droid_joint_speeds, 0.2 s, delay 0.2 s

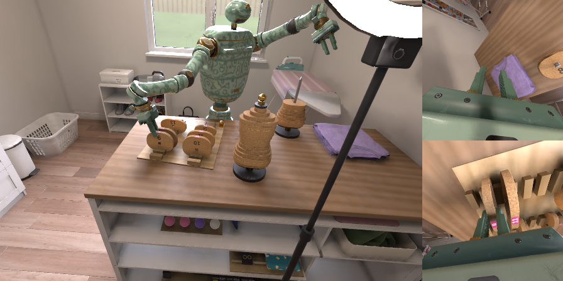R joints 63 48 80 41 15 -130 -74, 321 -740 912, 25 19 -95, -62 79 -1, 15. L joints 124 8 -97 52 115 -73 148, 697 18 1286, 66 -27 -70, -71 7 -70, 29. Torso joints 331. Base. Camera 1149 -1145 1443, -62 57 -53, 66 75 5

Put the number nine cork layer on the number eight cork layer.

[0.59, -0.26, -0.28, 0.52, -0.06, -0.35, 0.15, 0.93, 0.00, 0.00, 0.00, 0.00, 0.00, 0.00, 0.00, 0.74, 0.000, 0.000, 0.000, 0.00]
